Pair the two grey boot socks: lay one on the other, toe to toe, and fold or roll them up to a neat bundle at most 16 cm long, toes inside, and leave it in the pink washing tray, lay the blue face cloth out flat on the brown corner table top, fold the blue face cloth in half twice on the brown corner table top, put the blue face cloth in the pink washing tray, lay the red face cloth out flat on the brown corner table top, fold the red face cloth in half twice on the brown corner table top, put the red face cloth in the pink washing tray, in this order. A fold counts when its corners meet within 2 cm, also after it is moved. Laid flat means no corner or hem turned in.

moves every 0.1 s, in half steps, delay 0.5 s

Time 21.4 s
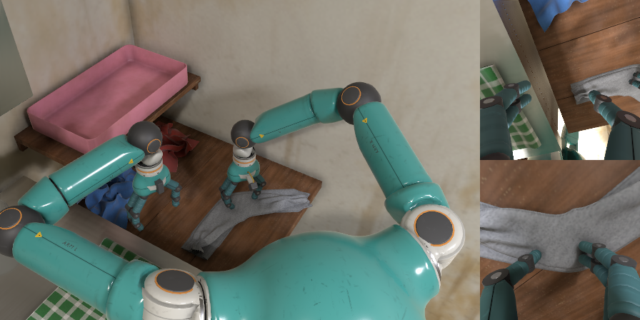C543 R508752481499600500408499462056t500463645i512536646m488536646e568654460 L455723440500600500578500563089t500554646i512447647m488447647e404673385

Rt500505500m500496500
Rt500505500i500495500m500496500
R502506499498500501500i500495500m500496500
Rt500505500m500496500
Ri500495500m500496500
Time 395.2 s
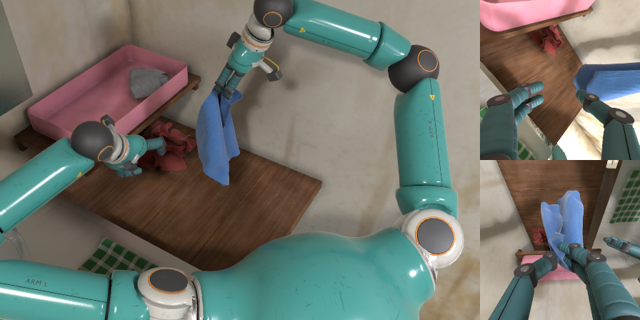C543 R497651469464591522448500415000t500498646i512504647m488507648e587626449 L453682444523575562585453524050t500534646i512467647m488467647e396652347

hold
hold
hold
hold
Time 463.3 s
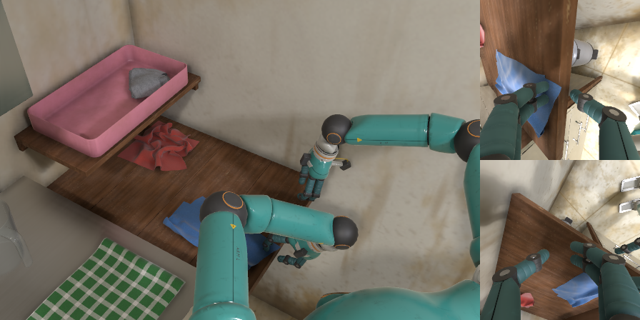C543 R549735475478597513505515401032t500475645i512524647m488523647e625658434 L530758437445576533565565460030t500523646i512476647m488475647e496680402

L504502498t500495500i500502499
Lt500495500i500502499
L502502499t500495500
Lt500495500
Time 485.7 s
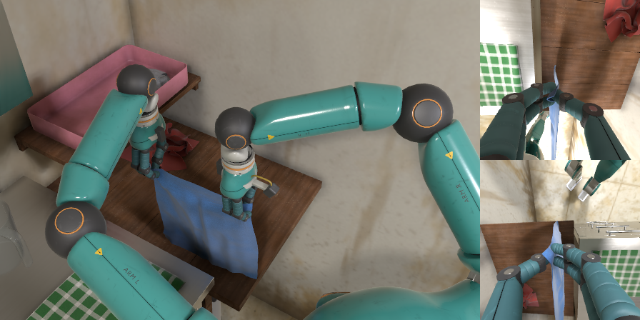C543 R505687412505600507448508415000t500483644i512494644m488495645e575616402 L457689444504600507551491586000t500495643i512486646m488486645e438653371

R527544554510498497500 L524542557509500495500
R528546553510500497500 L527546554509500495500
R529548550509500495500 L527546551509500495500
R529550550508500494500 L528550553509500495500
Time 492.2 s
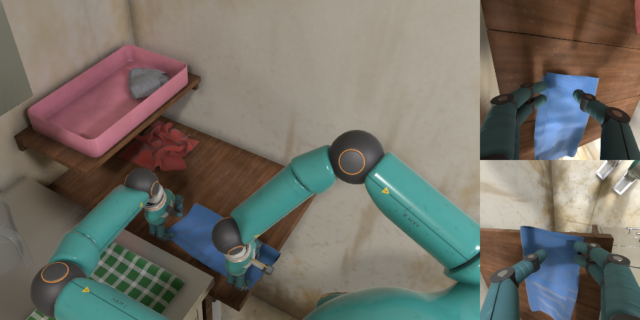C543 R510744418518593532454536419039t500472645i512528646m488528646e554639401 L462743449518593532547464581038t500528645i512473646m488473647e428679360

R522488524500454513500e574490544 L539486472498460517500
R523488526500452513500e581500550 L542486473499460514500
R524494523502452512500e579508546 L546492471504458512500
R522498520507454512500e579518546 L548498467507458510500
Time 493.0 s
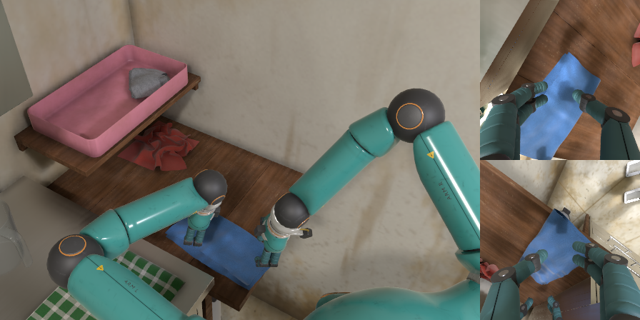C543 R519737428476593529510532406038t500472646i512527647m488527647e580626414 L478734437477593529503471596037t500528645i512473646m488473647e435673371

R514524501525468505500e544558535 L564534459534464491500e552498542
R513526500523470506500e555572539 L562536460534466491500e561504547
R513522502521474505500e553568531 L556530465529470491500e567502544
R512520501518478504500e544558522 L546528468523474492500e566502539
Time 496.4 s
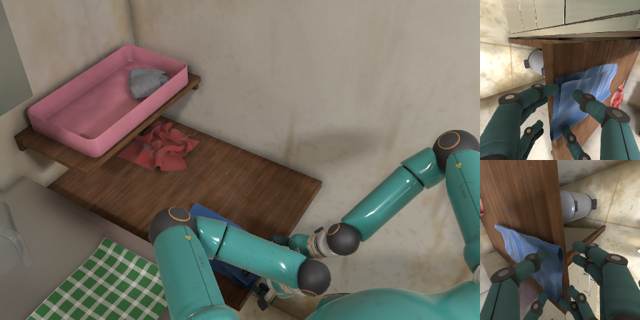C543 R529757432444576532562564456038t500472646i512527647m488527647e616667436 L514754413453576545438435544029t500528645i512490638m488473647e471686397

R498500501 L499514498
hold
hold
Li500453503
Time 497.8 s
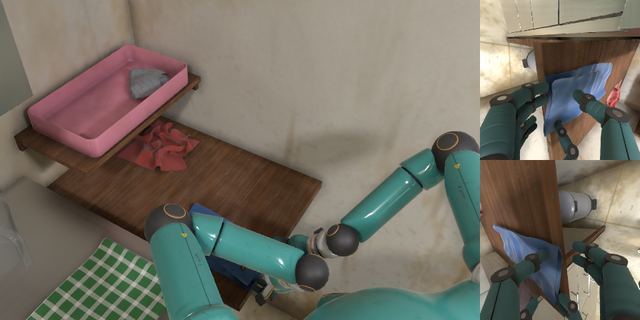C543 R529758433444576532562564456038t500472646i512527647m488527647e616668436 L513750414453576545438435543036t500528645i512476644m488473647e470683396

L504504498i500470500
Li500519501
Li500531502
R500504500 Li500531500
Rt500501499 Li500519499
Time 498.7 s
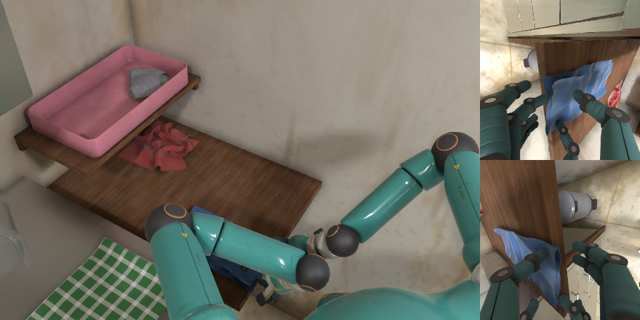C543 R529758433444576532562565456039t500471646i512527647m488527647e616668436 L514750413453576545437436544047t500528645i512454648m488473647e470683397

hold
R500504500 L500504500
hold
R500506500499500498500
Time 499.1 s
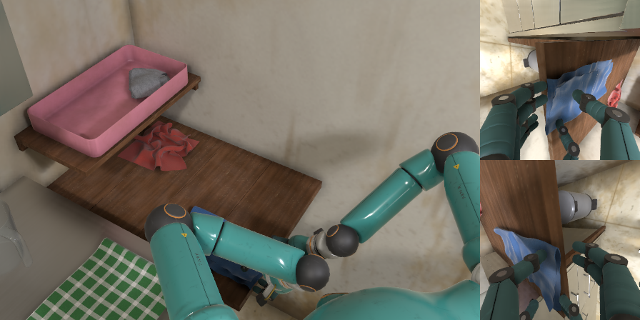C543 R529759433444576532562564456039t500471645i512527647m488527647e616668436 L514750413453576545437436544038t500528645i512472647m488473647e470683397

hold
Rt500503501
hold
L498502501
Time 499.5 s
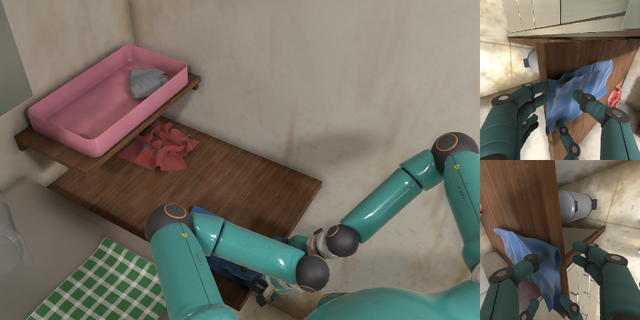C543 R529759433444576532562565456039t500471645i512527647m488527647e616669436 L514751413453576545437436544037t500528645i512473646m488473647e470684396

R500506500t500503500
R500504500 L498502501
L500502500
L500504500
L500502500
hold
Rt500503499
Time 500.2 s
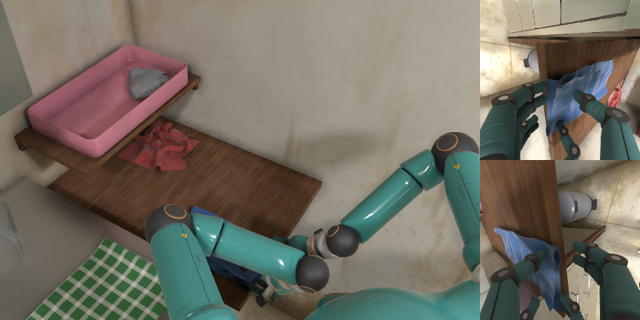C543 R529759433444576532562565456039t500471646i512527647m488527647e616668436 L514751413453576545437436544037t500528645i512473646m488473647e470684396

hold
R502504499t500502500i500494500m500494500 L504500498t500496500i500505500m500505500
R507504496t500501500 L511500494
R511504494t500501500i500494500m500494500 L518502491t500496500m500505500
R512504493i500494500m500494500 L521502489t500496500i500505500m500505500
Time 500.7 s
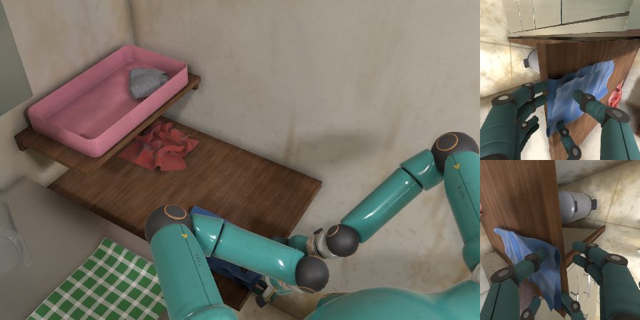C543 R529758433444576532562564456039t500472646i512527647m488527647e616668436 L514752413453576545437436544037t500528645i512473646m488473647e470684396

R511504494i500494500m500494500 L519500490t500496500i500505500m500505500
R509502495t500502500i500494500m500494500 L514500492t500496500m500505500
R507502496t500502499i500494499m500494499 L509500495t500496500i500505500m500505500
Ri500494499m500494499 Lt500496500i500505500m500505500
Ri500494500m500494500 L502500499t500496500i500505500m500505500
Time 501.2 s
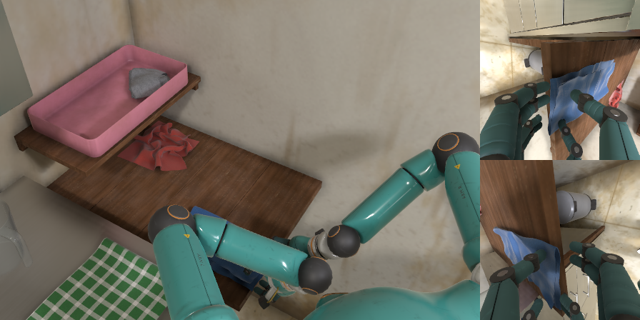C543 R530759432444576532563564456035t500470646i512521647m488521647e618669436 L516752412453576545437436544029t500524645i512478646m488478647e473686397

Rt500501500i500495500m500495500 Lt500496500i500505500m500505500
Ri500495500m500495500 Lt500496500i500505500m500506500
Ri500495500m500495500 Lt500496500i500505500m500506500
Rt500501500i500495500m500495500 Lt500496500i500505500m500506500
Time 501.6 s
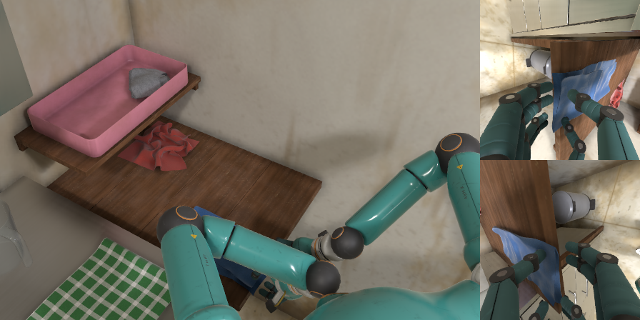C543 R531759431444577531563564456029t500469646i512515647m488515647e619669436 L519752410453576545437436544020t500520645i512482646m488483647e475687398

Ri500495500m500495500 Lt500496500i500505500m500505500
Ri500495500m500495500 Lt500496500i500505500
Ri500499500m500499500 L500502500t500496500i500504500
Rt500507498i500497498m500496498 L500504500t500496501
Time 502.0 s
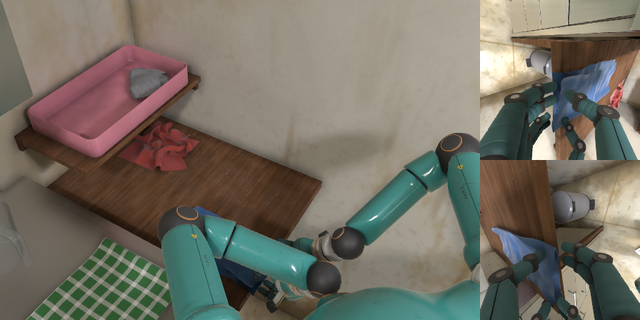C543 R532759431444577531563564456023t500469646i512509647m488509647e619669436 L519752410453576545437436544008t500514645i512489647m488490647e475687398

Rt500506500i500497500m500497500 Lt500499500m500501499
Lt500496498i500504498m500505498
Rt500504499i500498499m500498499 Lt500491495i500508496m500508496
Rt500501500i500499500m500499500 Lt500486493i500512495m500511495
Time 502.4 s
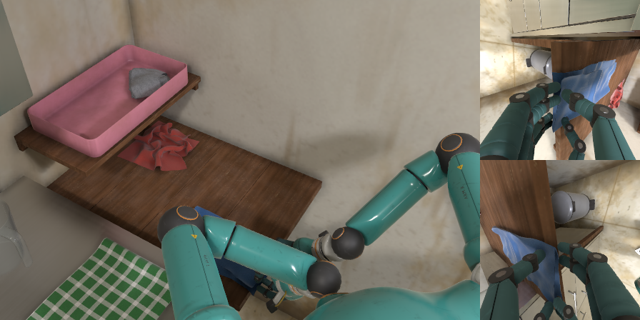C543 R532759431444577531563564456018t500469646i512504647m488504647e619669436 L519752410454576545437436544000t500510645i512493647m488495647e475687398

Rt500507498i500496498m500496498 Lt500491496i500507497m500507497
Rt500513497i500493497m500493497 Lt500499500i500501500m500501500
R500502500t500518495i500489495m500489495 L498498501t500501500
R500500500 L498496501t500499500e498486501
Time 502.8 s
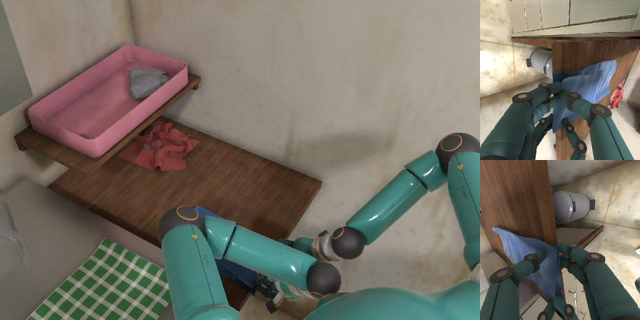C543 R532759431444576532563564456013t500471646i512501647m488501647e619669436 L519752410453576545437436544000t500507645i512496647m488496646e475687398

R500498500e506506499 L496492502t500499499m500501499e502476504
R498498501m500496498e509510500 L496490502t500495498i500504498m500505498e500474504
R496496502t500512496e507506501 L496492502t500490495i500508496m500509496e500476504
R495492503 L496490505t500487493i500510495m500512495e502472504
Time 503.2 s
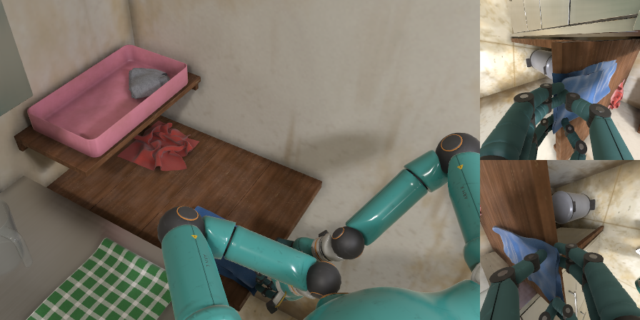C543 R532758431444576532562564456008t500473645i512498645m488497645e619669436 L519752410454576545437436544000t500505644i512498646m488498646e475687398

R495492503 L495492503e501478502
Rt500511496 Le500488500
R500498500 Lt500489494
hold
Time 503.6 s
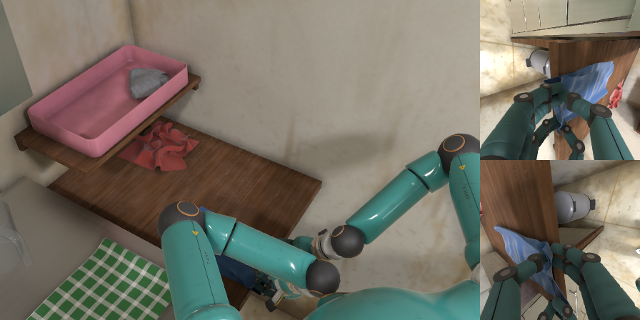C543 R531757431444577532563564456000t500478644i512494644m488492643e620669436 L519751410454576545437436544000t500506645i512498646m488498646e476683398

Lt500492497i500505498m500505497
Lt500499500i500499500m500499500
Lt500501500m500498500
Li500499500
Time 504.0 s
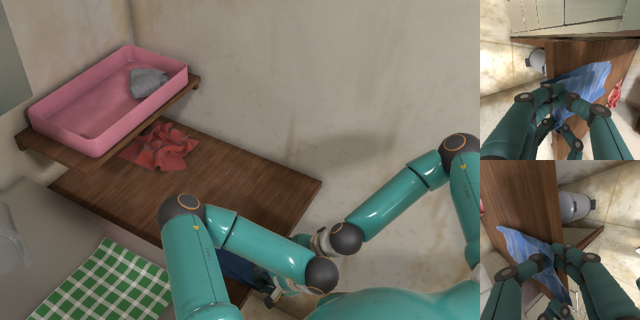C543 R530756432444577531563564455000t500480644i512494644m488493644e620669436 L518749411454576545437436544000t500505644i512499645m488500646e476678399

hold
R502500499
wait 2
L508496498500496500500t500499500e512494505
L515494494500494500500t500503501i500497501m500496501e523490508
L512496496500494500500t500513502i500485502m500485502e516492505
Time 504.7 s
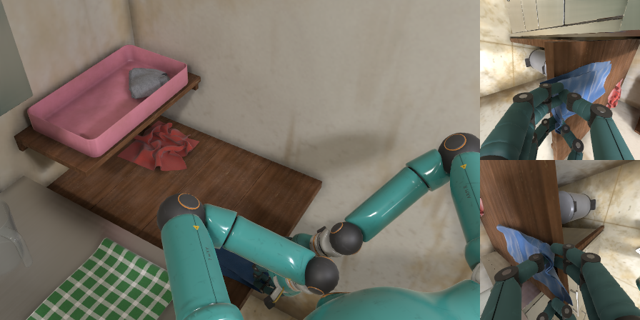C543 R531756432444577531563564455000t500480644i512494644m488493644e620669436 L518749411453576545437436544000t500506644i512497646m488498646e476678399

Lt500522501i500480501m500476501
Lt500522500i500477500m500477500
R499502498 Li500483499m500484499
hold
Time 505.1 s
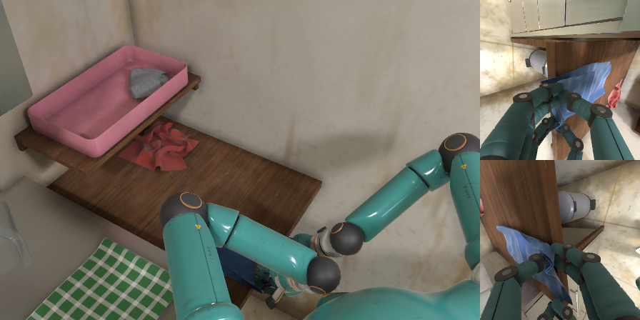C543 R531756432444577531563564455000t500480644i512494644m488493644e620669436 L519749410453576544436436543000t500506644i512497646m488498646e477678399

Lt500502500i500495500m500496500
hold
hold
hold
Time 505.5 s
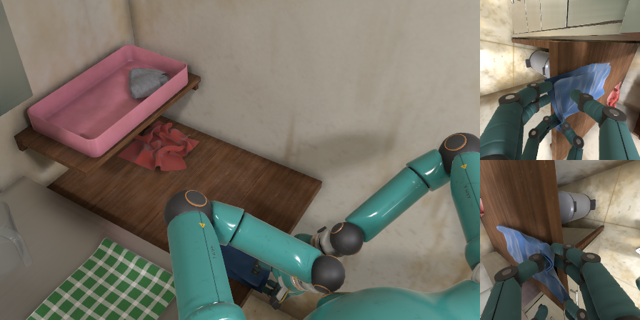C543 R531756432444577531563564455000t500480644i512494644m488493644e620669436 L520748410452576543435436541033t500527645i512477647m488476647e479677400

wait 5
L492484506491508500500t500493500i500507500m500508500
L483466511482516501500t500488500i500512500m500512500
L473454517473522501500t500488500i500512500m500512500
L466454521468526504500t500492500
L462466527471532504500t500496499i500504499m500504499
L457484530473536505500t500498500i500503500m500503500
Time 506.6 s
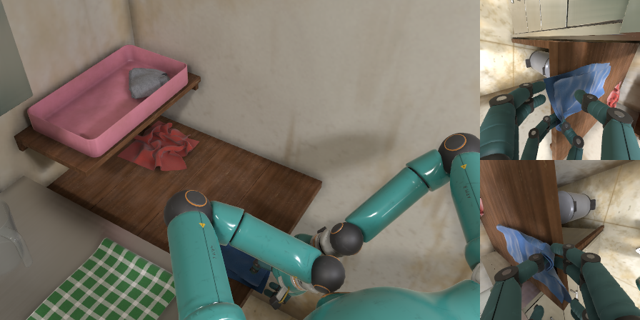C543 R531756431444577531563564455000t500480644i512494644m488493644e620669436 L520748410452577543436436543043t500531645i512470647m488470647e478675400

L454492532475536509500t500497499i500503499m500503499
L452496533475538509500t500492497i500506498m500507498
L454498532477538508500t500499500i500501500m500501500
L454498532477538508500t500496499i500504499m500504499
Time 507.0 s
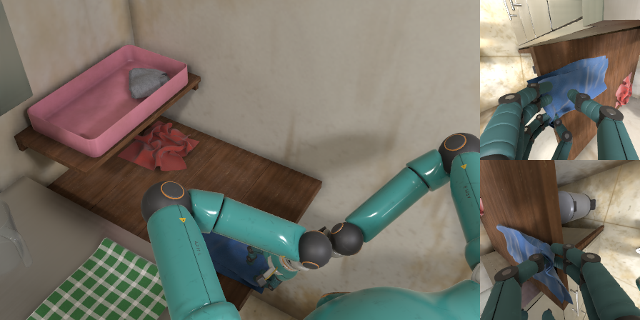C543 R531756431444577531563564455000t500480644i512494644m488493644e620669436 L513739414458584534447446566019t500519645i512482647m488482647e465664394

L454498532476540506500t500502502i500499501m500499501
L454498532478540505500t500498500i500502500m500502500e471486475
L454500532481540503500t500503501i500498501m500498501e470486473
L454504529485542497500t500501501i500499501e464494467
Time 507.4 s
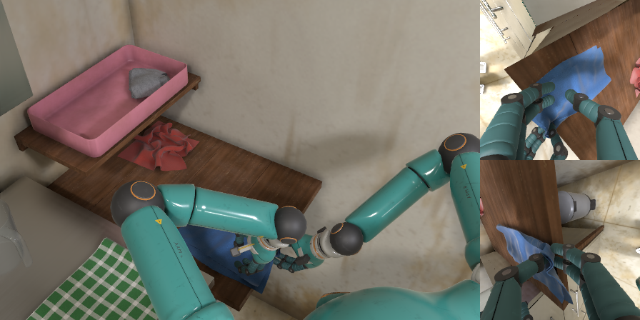C543 R531756431444577531563564455000t500480644i512494644m488493644e620669436 L503737421462588529471459586010t500513644i512486645m488487645e455660388

L457510525491544491500t500502501
L461514521496542484500
L467514518499540478500
L467518515503538476500
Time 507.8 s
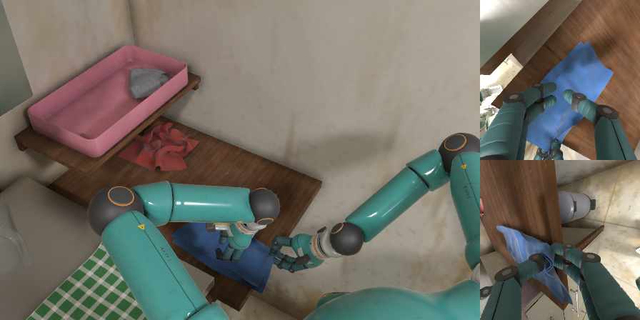C543 R531756431444577531563564455000t500480644i512494644m488493644e620669436 L494737427466591525497472596009t500514645i512487646m488487646e450658384

L469518514505538475500
L471516513503536476500
L474514511503530480500
L479514511504526482500
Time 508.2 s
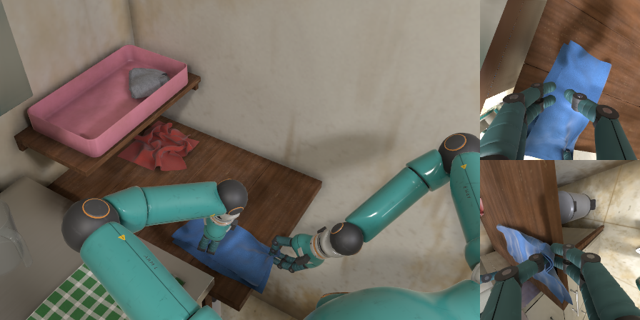C543 R531756431444577531563564455000t500480644i512494644m488493644e620669436 L485739433480594527526479594012t500515645i512486647m488486646e440658375

L484510509501522486500
L488508507501516490500
L493504504502508495500
L498502501
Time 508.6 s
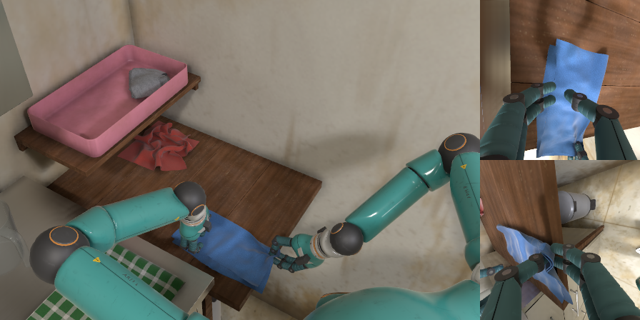C543 R531756431444577531563564455000t500480644i512494644m488493644e620669436 L479743436506595530546471584012t500515645i512486647m488486646e431662363

hold
hold
L491514505
L485526510
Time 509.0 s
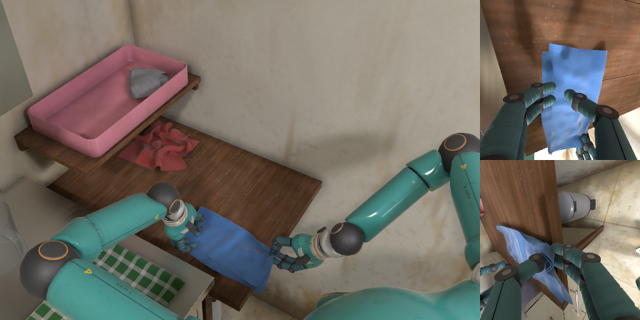C543 R531756431444577531563564455000t500480644i512494644m488493644e620669436 L476745438521593530556464575012t500515645i512486647m488486646e428665359

L484528513e504508507
L488522511502500499500
L492510506
hold
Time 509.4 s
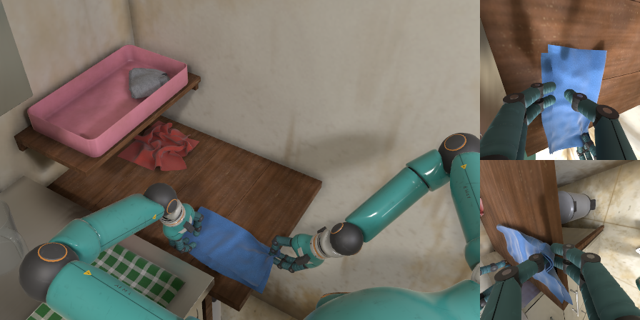C543 R531756431444577531563564455000t500480644i512494644m488493644e620669436 L475745439522593530556463574012t500515645i512486647m488486646e428666359

L500498500
hold
L500500500
L500502500
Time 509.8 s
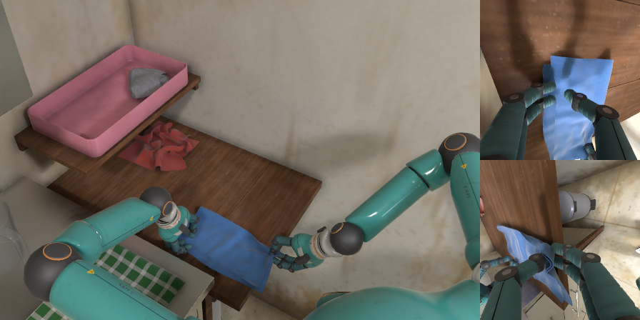C543 R531756431444577531563564455000t500480644i512494644m488493644e620668436 L472751441523593530556462574012t500515645i512486647m488486646e429668361

hold
L500502500
hold
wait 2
L500502500
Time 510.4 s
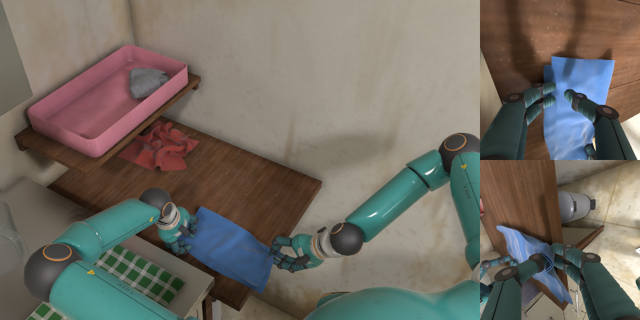C543 R531756431444577531563564455000t500480644i512494644m488493644e620669436 L472751441523593530556462574012t500515645i512486647m488486646e429668360

hold
hold
L500502500
hold
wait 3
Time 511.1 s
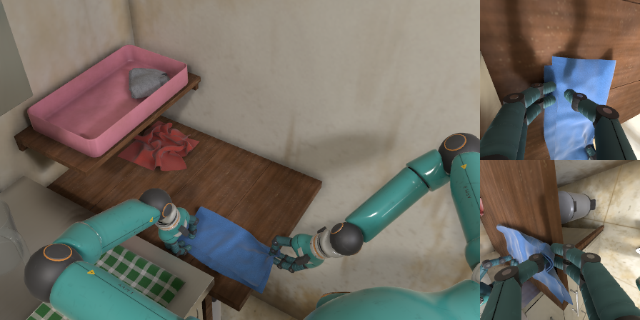C543 R531756431444577531563564455000t500480644i512494644m488493644e620669436 L472752441523593530556462574012t500515645i512486647m488486646e429669361

L500502500
hold
L500502500
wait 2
L500502500
hold
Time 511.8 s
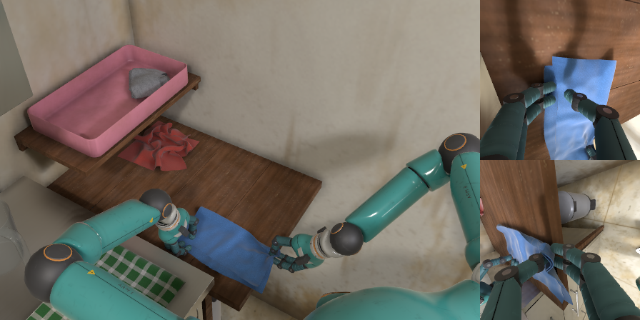C543 R531756431444577531563564455000t500480644i512494644m488493644e620669436 L472752441523593530556462574012t500515645i512486647m488486646e429669361

hold
L500502500
hold
hold
L500502500
hold
Lm500499501
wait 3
L498504501i500499501
L496502505
L492502506i500498501m500498501
L492502506
L492502506
L493502508m500497500
L493502508i500497500
